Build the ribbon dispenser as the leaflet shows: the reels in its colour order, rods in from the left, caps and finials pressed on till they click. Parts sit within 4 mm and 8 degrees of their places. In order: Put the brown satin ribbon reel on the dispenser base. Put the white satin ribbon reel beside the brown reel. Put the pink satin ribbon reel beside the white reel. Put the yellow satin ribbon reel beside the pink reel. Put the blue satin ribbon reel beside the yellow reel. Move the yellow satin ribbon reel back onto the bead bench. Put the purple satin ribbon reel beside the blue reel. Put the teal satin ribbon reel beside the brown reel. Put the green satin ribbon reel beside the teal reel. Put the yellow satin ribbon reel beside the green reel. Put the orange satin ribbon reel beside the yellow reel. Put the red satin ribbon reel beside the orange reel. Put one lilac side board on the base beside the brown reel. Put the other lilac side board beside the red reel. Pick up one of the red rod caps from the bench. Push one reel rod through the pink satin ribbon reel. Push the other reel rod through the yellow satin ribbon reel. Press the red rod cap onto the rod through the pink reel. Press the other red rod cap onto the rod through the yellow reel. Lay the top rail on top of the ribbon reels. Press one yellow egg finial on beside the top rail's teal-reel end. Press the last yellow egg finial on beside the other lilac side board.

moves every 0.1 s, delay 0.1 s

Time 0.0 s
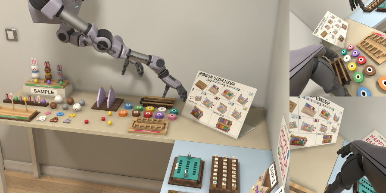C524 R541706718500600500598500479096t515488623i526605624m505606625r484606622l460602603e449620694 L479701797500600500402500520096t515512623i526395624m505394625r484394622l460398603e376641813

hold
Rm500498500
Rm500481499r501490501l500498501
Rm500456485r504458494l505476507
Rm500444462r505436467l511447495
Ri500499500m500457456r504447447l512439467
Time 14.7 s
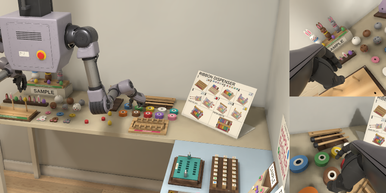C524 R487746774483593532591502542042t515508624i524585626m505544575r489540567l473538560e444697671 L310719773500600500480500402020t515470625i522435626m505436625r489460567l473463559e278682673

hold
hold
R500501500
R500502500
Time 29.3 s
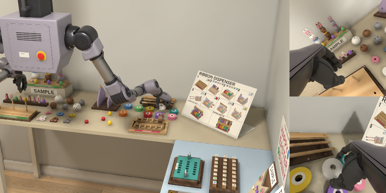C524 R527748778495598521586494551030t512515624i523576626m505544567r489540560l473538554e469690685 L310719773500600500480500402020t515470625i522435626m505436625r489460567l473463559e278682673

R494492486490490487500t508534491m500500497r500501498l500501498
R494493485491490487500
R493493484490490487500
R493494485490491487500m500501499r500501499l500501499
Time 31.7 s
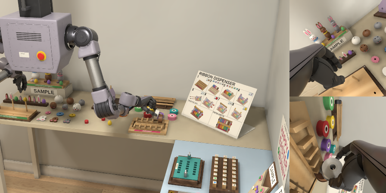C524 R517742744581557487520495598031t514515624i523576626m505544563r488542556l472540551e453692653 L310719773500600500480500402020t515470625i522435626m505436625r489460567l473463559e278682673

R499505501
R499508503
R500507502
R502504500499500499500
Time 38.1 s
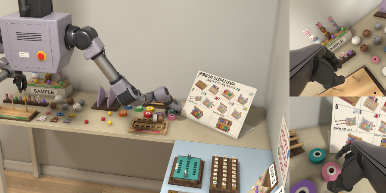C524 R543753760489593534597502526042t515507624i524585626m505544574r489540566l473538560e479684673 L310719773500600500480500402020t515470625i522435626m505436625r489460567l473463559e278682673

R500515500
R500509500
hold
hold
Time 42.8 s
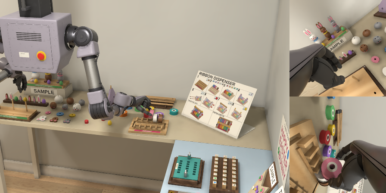C524 R509742746581557489516495599031t515514624i523576625m505545563r488543556l472540551e447693652 L310719773500600500480500402020t515470625i522435626m505436625r489460567l473463559e278682673

R500507502499503501500
R501506502
R502503500500501499500
R501503499499501494500
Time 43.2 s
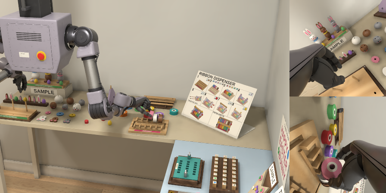C524 R509744746580558487519496598031t515514624i523576625m505545563r488543556l472540551e446694654 L310719773500600500480500402020t515470625i522435626m505436625r489460567l473463559e278682673

R497506500499501489500
R493509501498500486500
R493510501498500486500
R495509501499500490500
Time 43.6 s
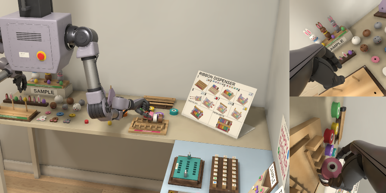C524 R508746746587547485520495598031t515514624i523576625m505545563r488543556l472540551e443695656 L310719773500600500480500402020t515470625i522435626m505436625r489460567l473463559e278682673

R497508501499500493500
R498505500
hold
hold
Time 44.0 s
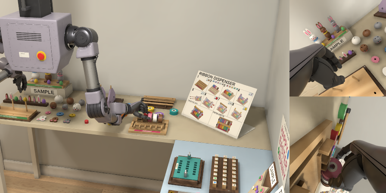C524 R507748746592536484519495598031t515514624i523576625m505545563r488543556l472540551e442696659 L310719773500600500480500402020t515470625i522435626m505436625r489460567l473463559e278682673

hold
Rt502519497i498482496
Rt500499500i500499500
Ri500501500
hold
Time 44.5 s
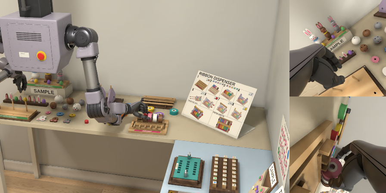C524 R507748746592536484519495598033t514513624i523576626m505545563r488543556l472540551e442696659 L310719773500600500480500402020t515470625i522435626m505436625r489460567l473463559e278682673

Rt501501500i500501500
Rt501500500
Rt500496500i500504500m500500501
Rt500493500i501508500m500499505r500498504l500499504
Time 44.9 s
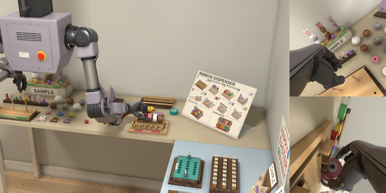C524 R507748746592536484519495598035t515511624i523579626m505545563r488543556l472540551e442696659 L310719773500600500480500402020t515470625i522435626m505436625r489460567l473463559e278682673

Rt500494500i501508500m500498507r500497506
Rt500498500i500504500m500498508r500497507l500499504
Rt500501500i500499500m500500506r500499506l500499504
Rt500502500i500499500m500501504l500499504
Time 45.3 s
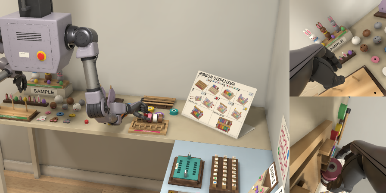C524 R507748746592536484519495598044t515506624i524586626m505543569r489540562l473539555e442696659 L310719773500600500480500402020t515470625i522435626m505436625r489460567l473463559e278682673

Ri500499500m500501503
Rr500500501l500499502
R501493500500499501500
R501482501500499503500
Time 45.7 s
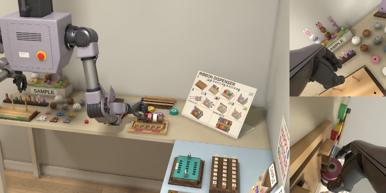C524 R507748746592536484519495598042t515507624i524585626m505544574r489540565l473538559e442696659 L310719773500600500480500402020t515470625i522435626m505436625r489460567l473463559e278682673

R504478503501500507500
R506482506502500512500
R508486508502499516500
R509488509502499518500
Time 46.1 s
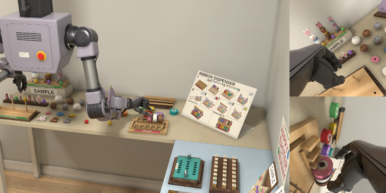C524 R508742747588546486519495598042t515507624i524585626m505544574r489540566l473537559e443695656 L310719773500600500480500402020t515470625i522435626m505436625r489460567l473463559e278682673

R509490509502499519500
R509493509502499519500
R510494509502499519500
R510495509502499519500
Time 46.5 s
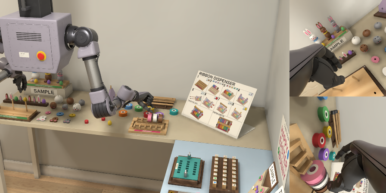C524 R511738751573568489518497598042t515507624i524585626m505544574r489540566l473537559e450693656 L310719773500600500480500402020t515470625i522435626m505436625r489460567l473463559e278682673

R509496509502499519500
R509498509502499519500
R510500509502499519500
R510501509502499519500
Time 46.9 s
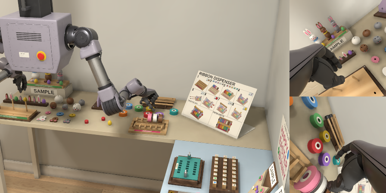C524 R514738755552585492517499599042t515507624i524585626m505544574r489540566l473537559e463689658 L310719773500600500480500402020t515470625i522435626m505436625r489460567l473463559e278682673

R510502509502499519500
R510503509502498519500
R510505508502498519500
R510506508502499519500
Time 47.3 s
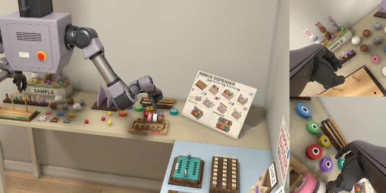C524 R518739759528596495514501599042t515507624i524585626m505544574r489540566l473537559e477683661 L310719773500600500480500402020t515470625i522435626m505436625r489460567l473463559e278682673

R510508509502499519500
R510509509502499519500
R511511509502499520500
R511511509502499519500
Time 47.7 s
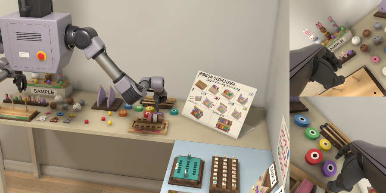C524 R521742763502600498512502599042t515507624i524585626m505544574r489540566l473537559e486678667 L310719773500600500480500402020t515470625i522435626m505436625r489460567l473463559e278682673

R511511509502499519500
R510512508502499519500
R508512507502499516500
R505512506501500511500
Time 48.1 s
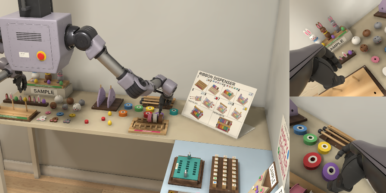C524 R525748767471596501510502600042t515507624i524585626m505544574r489540566l473537559e490675685 L310719773500600500480500402020t515470625i522435626m505436625r489460567l473463559e278682673

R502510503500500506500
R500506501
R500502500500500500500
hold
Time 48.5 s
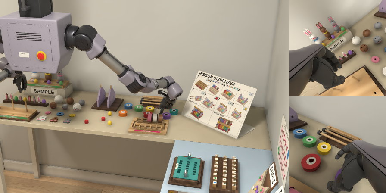C524 R525751768464593501509502600042t515507624i524585626m505544574r489540566l473537559e490674691 L310719773500600500480500402020t515470625i522435626m505436625r489460567l473463559e278682673

hold
R498499502500504500500
R495499505501509501500
R493499507501514502500
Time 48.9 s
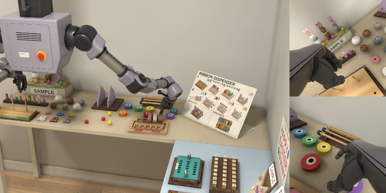C524 R525751769464593503513502599042t515507624i524585626m505544574r489540566l473537559e489675689 L310719773500600500480500402020t515470625i522435626m505436625r489460567l473463559e278682673

R491499509501517502500
R490498511501518502500
R489499511502518502500
R490499511502519502500
